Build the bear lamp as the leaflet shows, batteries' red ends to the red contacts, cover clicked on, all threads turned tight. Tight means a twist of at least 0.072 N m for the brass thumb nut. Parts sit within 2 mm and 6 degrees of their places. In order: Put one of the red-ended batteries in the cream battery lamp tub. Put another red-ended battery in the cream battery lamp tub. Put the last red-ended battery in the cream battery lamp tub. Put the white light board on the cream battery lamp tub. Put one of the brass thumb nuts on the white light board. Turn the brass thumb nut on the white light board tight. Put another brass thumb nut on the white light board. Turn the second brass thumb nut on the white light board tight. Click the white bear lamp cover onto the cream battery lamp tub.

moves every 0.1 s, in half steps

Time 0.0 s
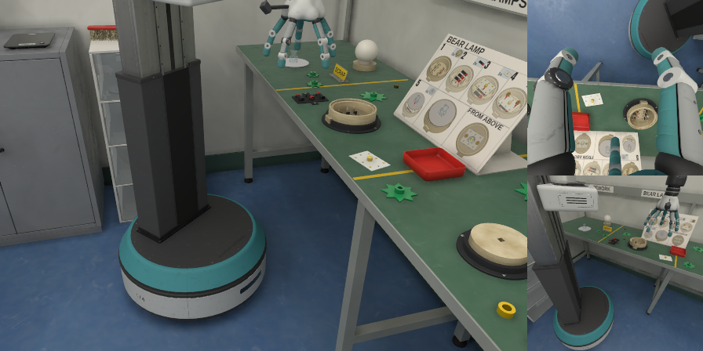C531 R528579531500600500557500582158t500410647i585472647m553573647r447573647l415472647e481438576

R497498499
Ri502499499l498499499
Ri510497495l490497495
Ri519494489l481494489
Ri518494489l482494489
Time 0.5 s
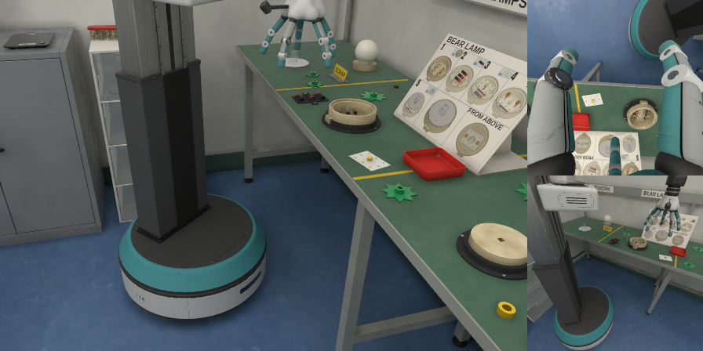C531 R527579531500600500557500582158t500410647i598468640m553573647r447573647l402468640e481438576

Ri516495489l484495489
Ri512496491l488496491
hold
hold
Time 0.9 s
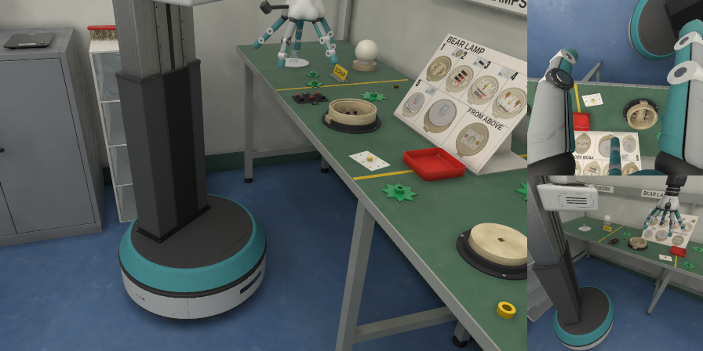C531 R527579531500600500557500582158t500410647i612463630m553573647r447573647l388463630e481438576

R501498504
R511496517500504500500t500504500m498497500r502497500
R525492536500508500500t500507500m496494500r504494500
R544488564500514500500t500510500m494492500r506492500
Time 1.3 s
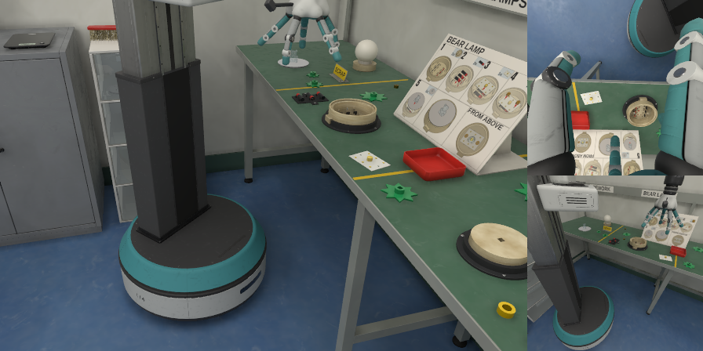C531 R532578536500600500561500580153t500416647i613463629m550568647r450568647l387463629e482438578

R557484592500520500500t500510500m494492500r506492500
R564482611500522500500t500509500m494492500r506492500
R559482622502524499500t500507500m494491500r506491500
R551480628502524499500t500505500m494491500r506491500
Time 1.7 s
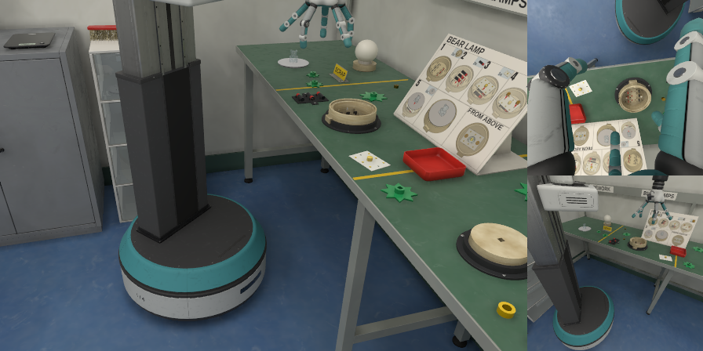C531 R545575560499600500573501568128t500427647i613463629m542558647r458558647l387463629e485436588

R543480631502524499500t500505500m494491500r506491500
R532482633502526499500t500506500m494491500r507491500
R525482636502526499500t500507500m493491500r507491500
R514480638502526499500t500508500m493491500r507491500
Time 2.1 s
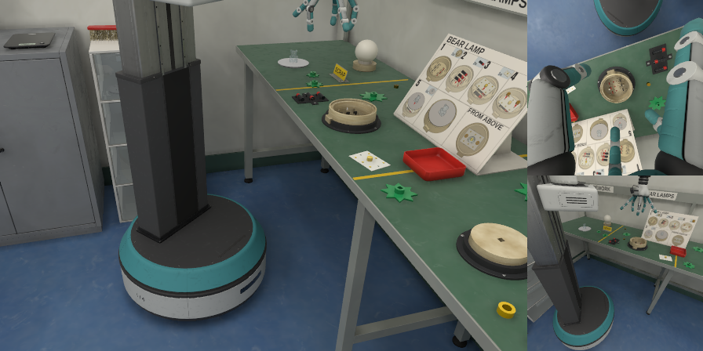C531 R552571589500600499585501553106t500434647i613463629m535547647r466547647l387463629e485434600

R504480638502524499500t500508500m493491500r507491500
R492480638502524499500t500508500m493491500r507491500
R484482637502526499500t500508500m493491500r507491500
R477482627502524499500t500508500m493490500r507490500
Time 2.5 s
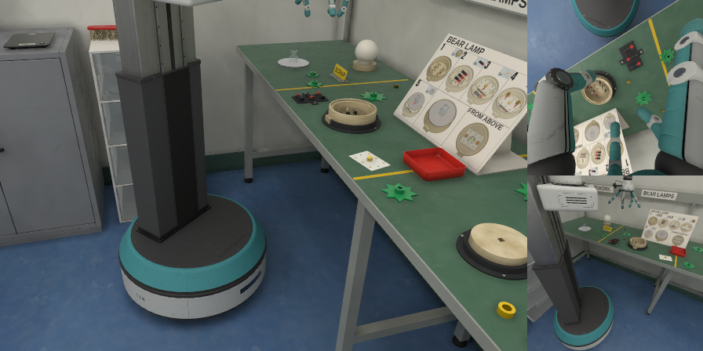C531 R551568618500600499593500536082t500444647i613463629m527537647r473537647l387463629e481432611

R473484613503522501500t500510500m493490500r507490500
R476488582503516501500t500511500m493490500r507490500
R480492550503510501500t500511500m493490500r507490500
R489496522t500511499m493490499r507490499
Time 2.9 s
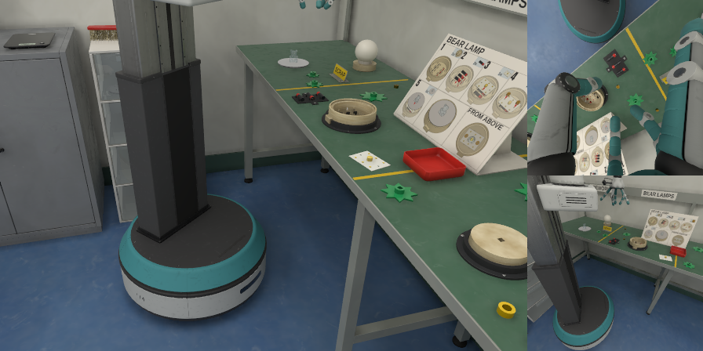C531 R547565634500600499597500526055t500457647i613463629m519525647r482525647l387463629e478430616

R496498508502502499500t500511499m493490499r507490499
Rt500511500m496495500r504495500
Rt500511500m497496500r503496500
Rt500511500m497497500r502497500
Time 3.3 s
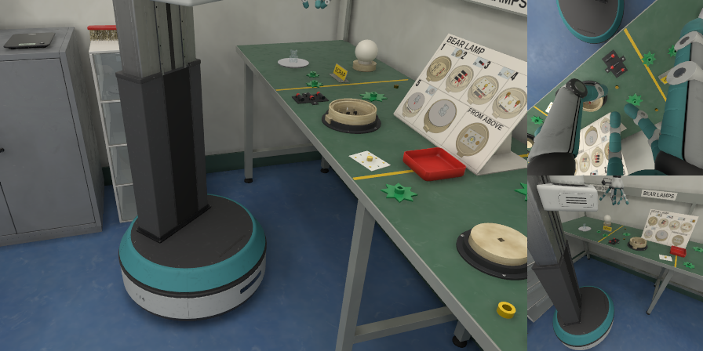C531 R547566635500600500597500526034t500471647i613463629m513518647r487518647l387463629e477430617

Rt500511500
Rt500507497i499500501m495493497r505493497l501500501
Rt500501500i500500499m500499500r501499500l500500499
R496498498t500501500
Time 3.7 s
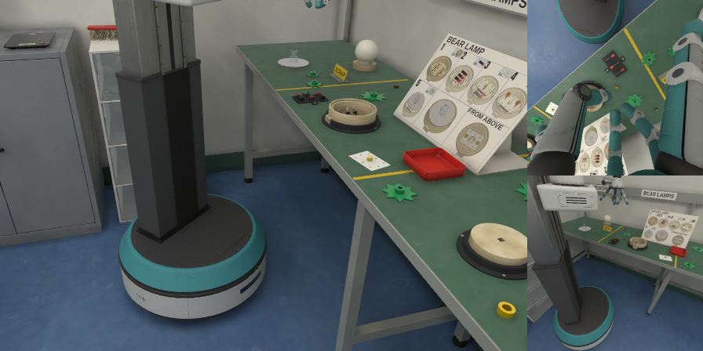C531 R547566635500600500597500526022t500478646i611464630m510514646r490514646l389464630e477430617

R493496497t500505498i500501500m498496498r502497498l500501500
Rt500517490i499501501m491487491r509487491l501501501
Rt500500501i503499497m501501501r499501501l497499497
Rt500501500i503499497m499499499r501499499l497499497
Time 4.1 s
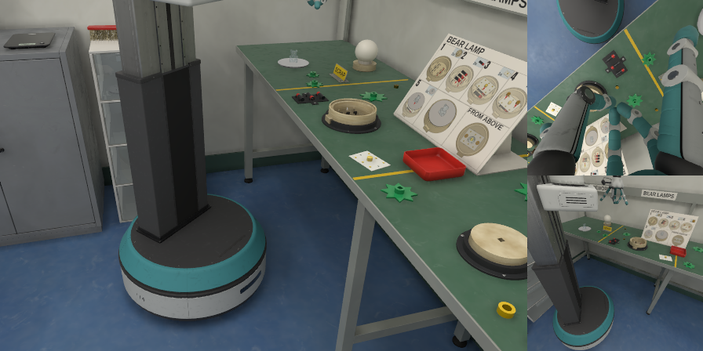C531 R547565634500600500597500526010t500486643i608465633m508509643r492510644l392465633e477430617

Rt500505498i501499499m496496497r504496497l499499499
R499500498t500496503i504499496m503505503r497505503l496499496
R499508498i504499496r496506504l496499496e503510501
R497518499m504508504e503520501
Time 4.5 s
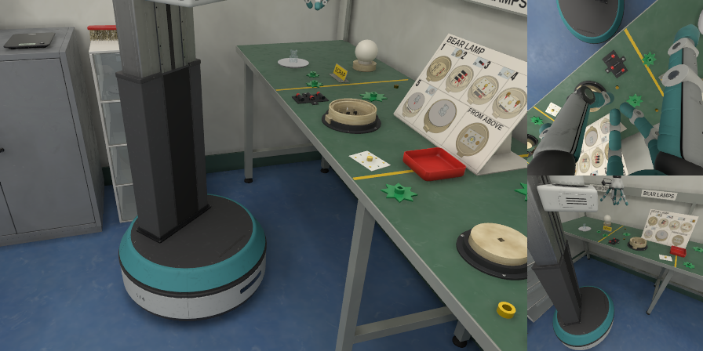C531 R547567634500600500597500526019t500482646i609465633m510513646r490514646l391465633e477431617

R497526499e500530500
R497534499e500538500
R499544498e504544502
R499552498e509546503
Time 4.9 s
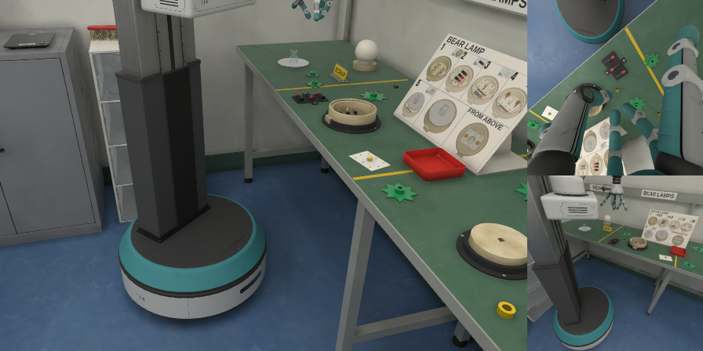C531 R547576634500600500597500526023t500480647i609465633m511516647r489515647l391465633e477438617

R499548498e508546502
R497542499e503544501
R496538498e500542500
R496540498e503542501
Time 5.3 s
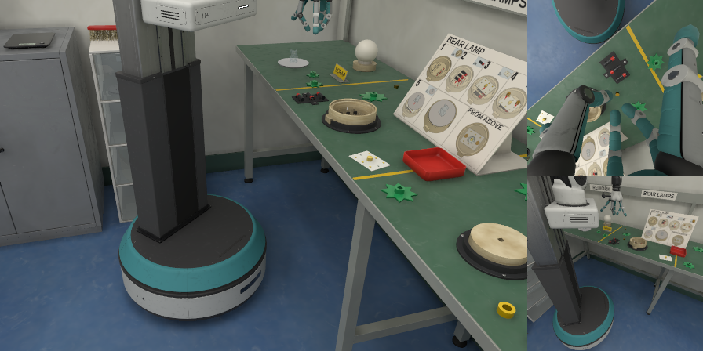C531 R547585634500600500597500526023t500480647i609465633m511516647r489515647l391465633e478448617

R497538499e503542501
R497540499e503542501
R497538499e500542500
R497540499e503544501
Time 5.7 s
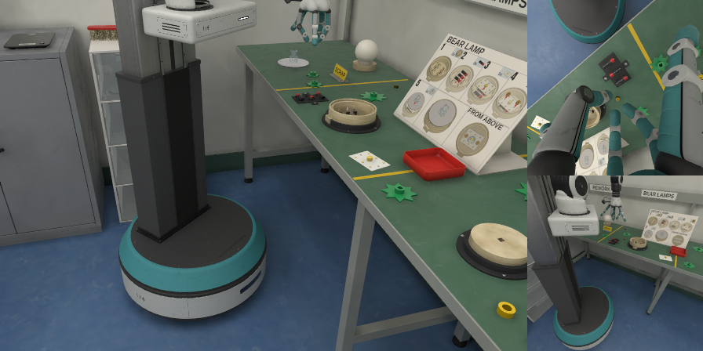C531 R547594634500600500597500526023t500480647i609465633m511516647r489515647l391465633e478457617

R499538498e501542502
R499536498e500542500
R499538498e500542500
R497542499e503544501
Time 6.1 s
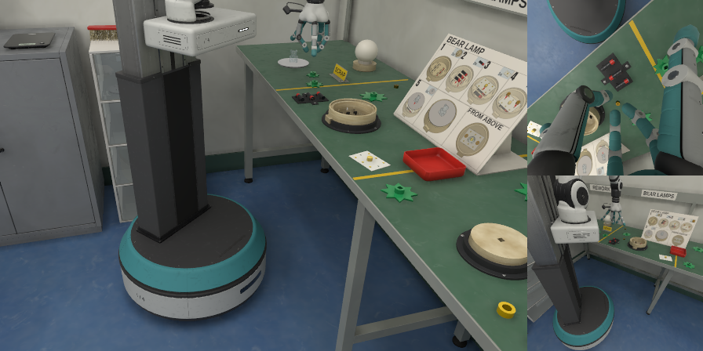C531 R547603634500600500597500526023t500480647i609465633m511516647r489515647l391465633e478465617

R497542499e503544501
R497540499e503544501
R497538499e503542501
R499538498e503540501
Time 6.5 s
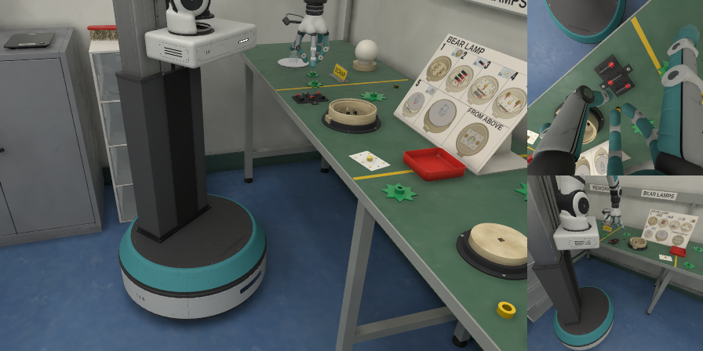C531 R547612634500600500597500526023t500480647i609465633m511516647r489515647l391465633e478474617

R499536498e500540500
R497538499e500542500
R497540499e501542502
R497540499e503542501
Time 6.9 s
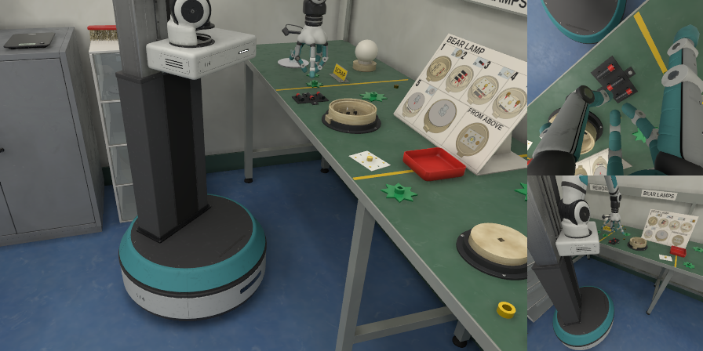C531 R547621634500600500597500526023t500480647i609465633m511516647r489515647l391465633e478483617

R499534498e500540500
R499526498e493538497
R499516498e493528497
R497506499
